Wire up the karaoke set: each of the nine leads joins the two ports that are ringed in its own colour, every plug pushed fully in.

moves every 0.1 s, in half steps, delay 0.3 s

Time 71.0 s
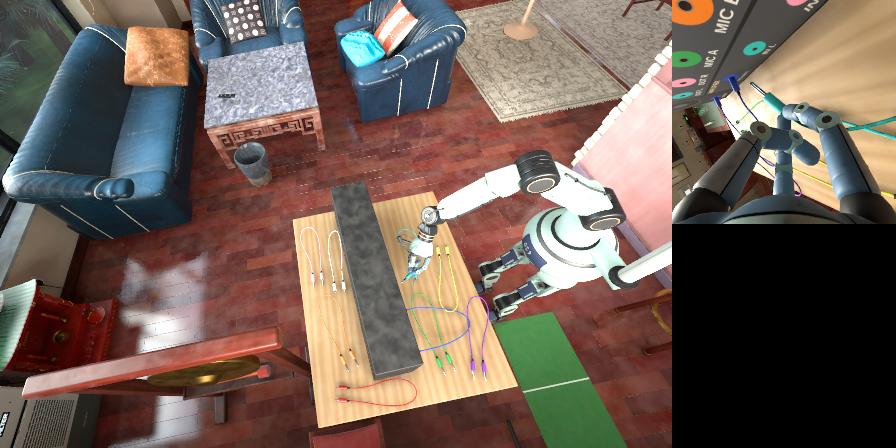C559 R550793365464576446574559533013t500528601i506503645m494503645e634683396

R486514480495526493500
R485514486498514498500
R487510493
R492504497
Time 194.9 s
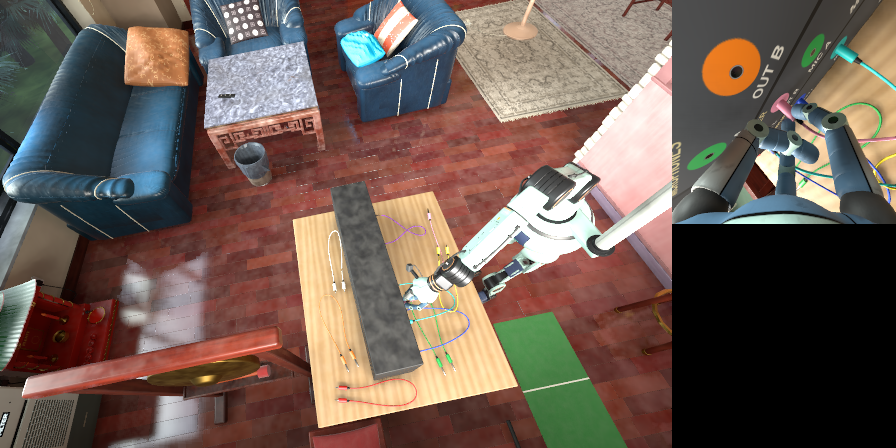C559 R537774331443581488579559516026t500528602i510514648m489514649e635686384

R549488521501510494500
R570482550498522489500
R581484576497536485500i506493502m495493501
R576494594498546487500i508490502m493491501
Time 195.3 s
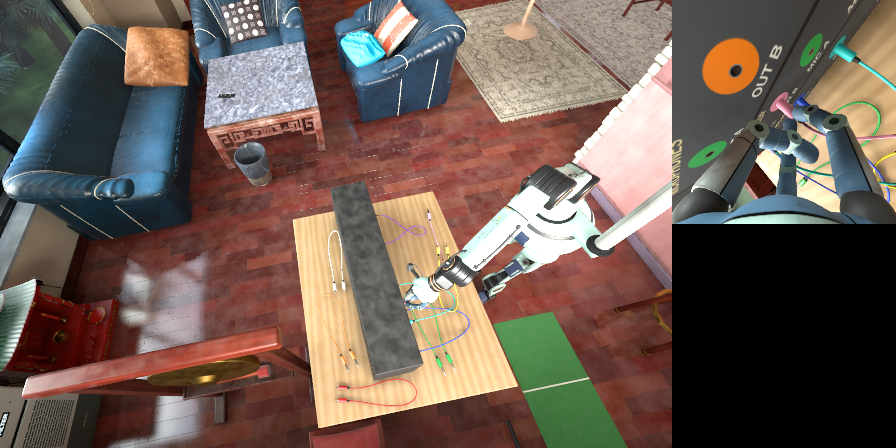C559 R540774332443582489581558514027t500528602i504518645m495518646e638682385

R566504604498550487500i507490501m494491501
R559510609500552490500i505495500m496495500
R552516614501554492500i503497500
R546522614503556494500
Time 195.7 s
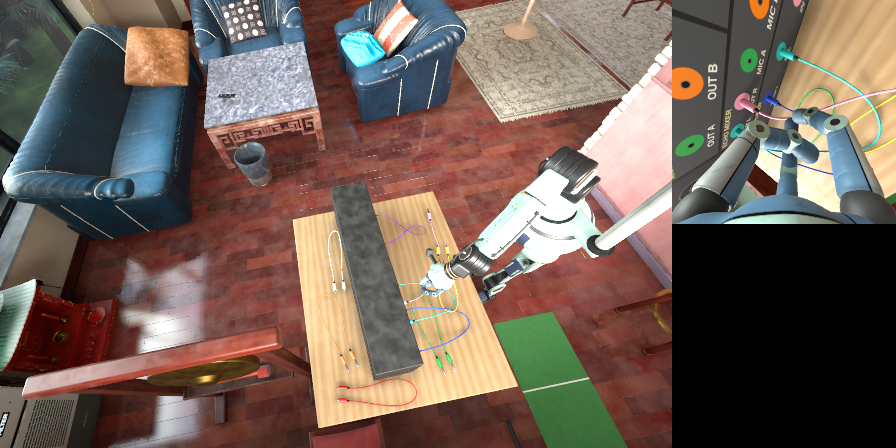C559 R557772349449586502585551489023t500528602i510512646m490512646e647670393

R542526614503556496500
R540528613504556499500m499500500
R537532617508558500500
R532536614510560502500
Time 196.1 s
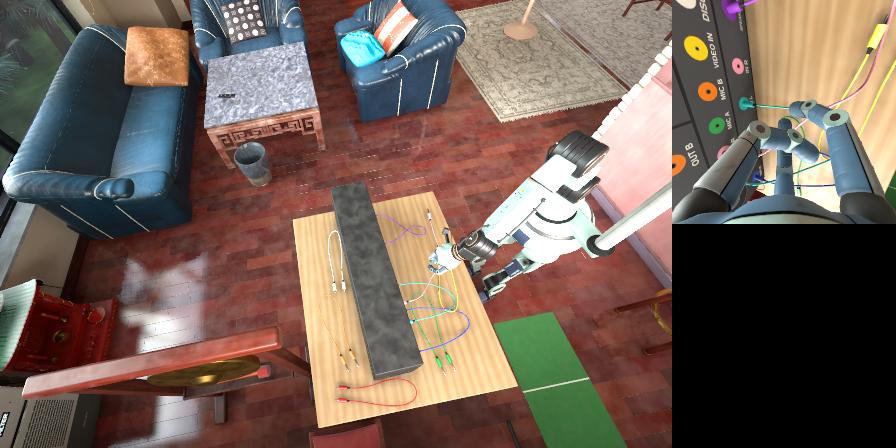C559 R568776374458588520577547456023t500528602i513508646m488508646e650665399

R528542611509560504500
R526548609511558506500
R525550604513554507500
R519550585513544507500
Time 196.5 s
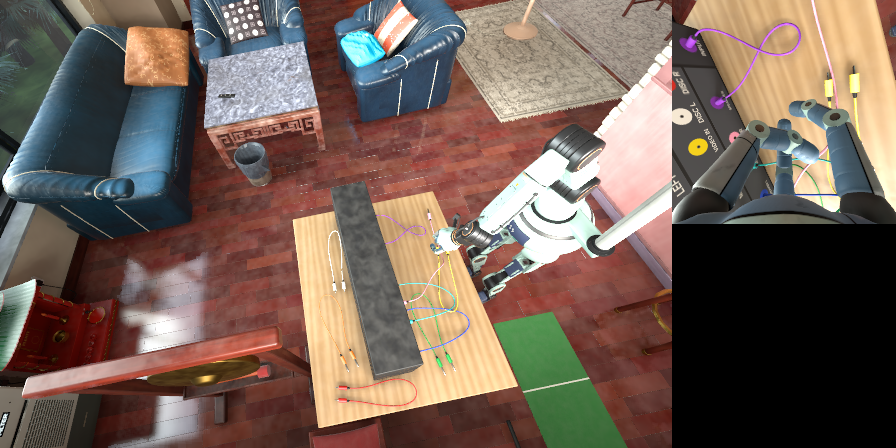C559 R576783399470586540551550430023t500528602i513508646m487508646e646667402

R512546563511532504500
R507538536508520501500
R503528517504510499500
R502518509
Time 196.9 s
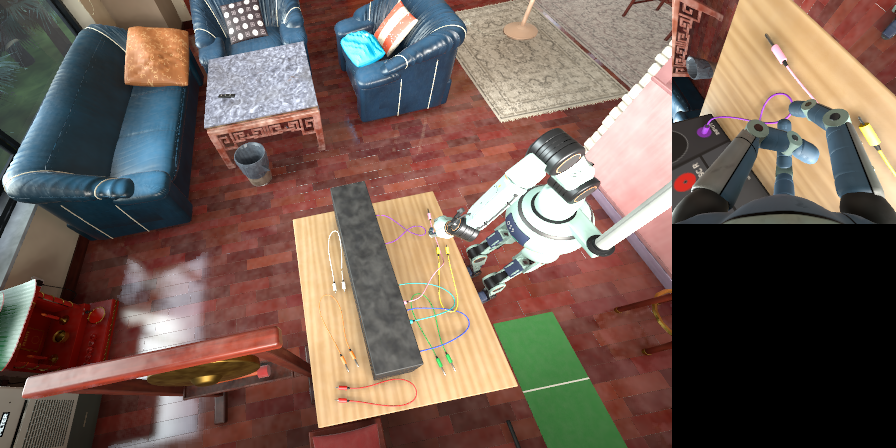C559 R581794420484581556520558421023t500528602i513508646m487508646e637674404

R502510502500500498500
hold
hold
R500500500
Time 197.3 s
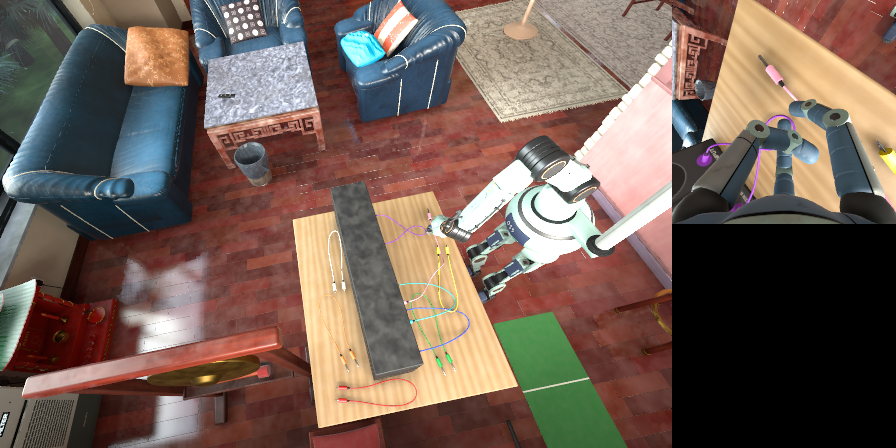C559 R582799424488580559515560422023t500528602i513508646m487508646e633677404

hold
R499500504500502500500
R500502520500510500500
R500504541500518500500
R501510551500520500500
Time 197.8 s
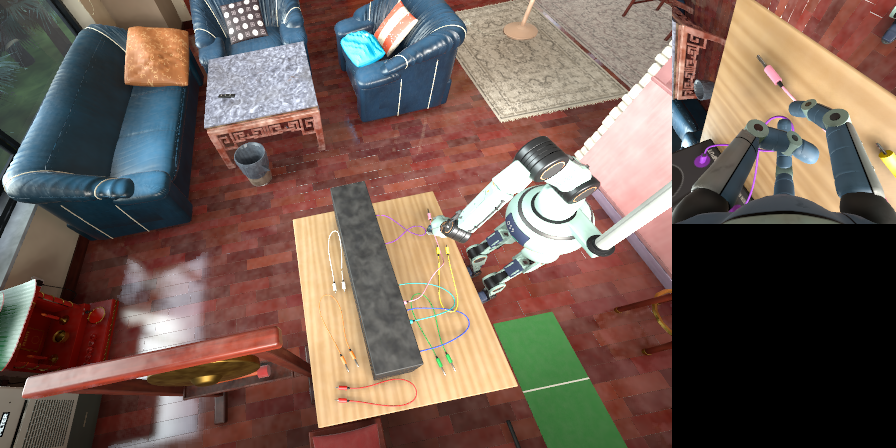C559 R582800424489580559515560422023t500528602i513508646m487508646e633677404

R501516551500520500500
R500520535
R499522514500504500500
R501522504
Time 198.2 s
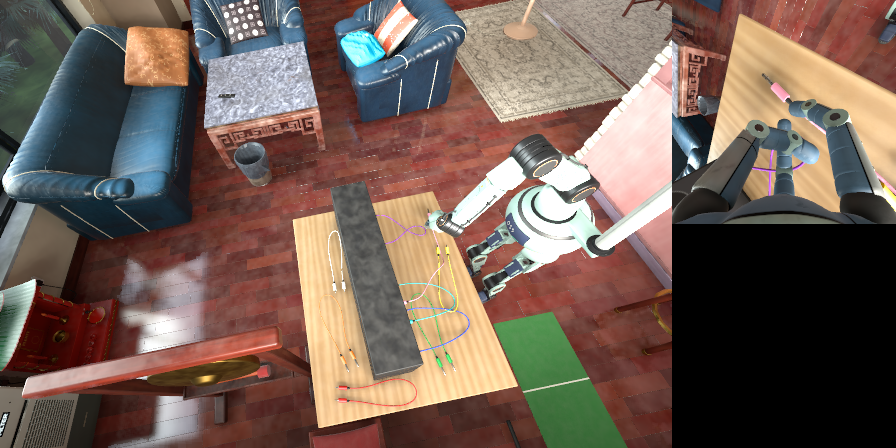C559 R583802435497580560504560420023t500528602i513508646m487508646e629679409

R500518502
R498512500
R500508498
R500504498
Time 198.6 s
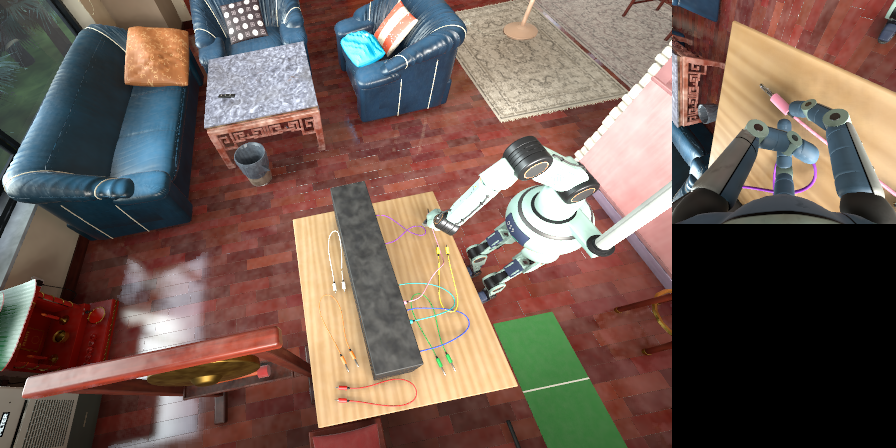C559 R583806437499580560502560420023t500528602i513508646m487508646e627683409

hold
hold
hold
Ri491495498m508495498
Ri490495497m509494497
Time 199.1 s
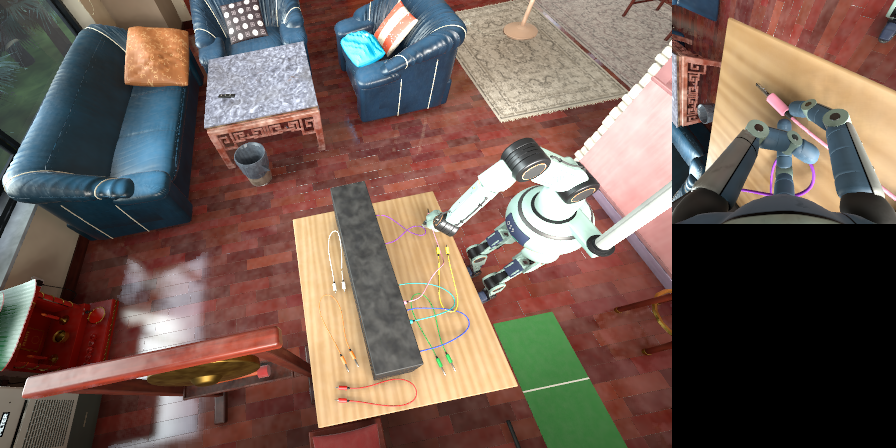C559 R583807436498580560502560420023t500528602i513508646m487508646e626683409

Ri490495496m509494497
Rm506496497
Ri491496495m511495495
Ri488495493m512496494
Ri486496493m513497493
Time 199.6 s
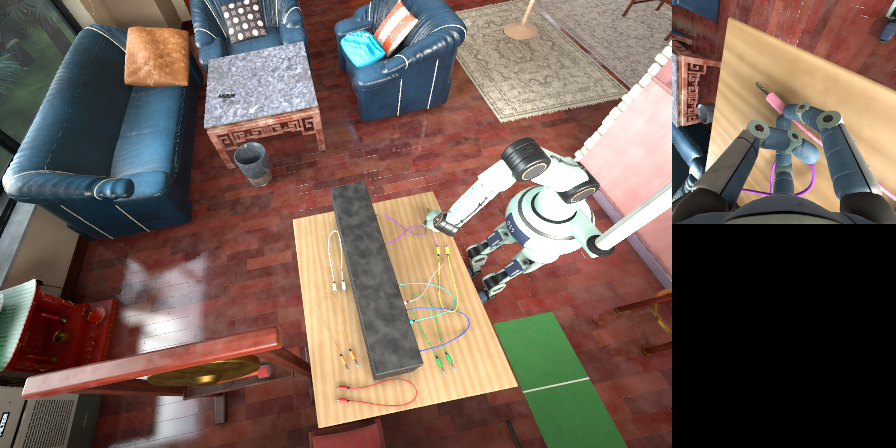C559 R583807436498580560502560420013t500528602i507503645m492503645e626683409

Rt500500498i485499492m516499492
Rt500500497i483501491m517501491
Ri482502491m518502491
hold
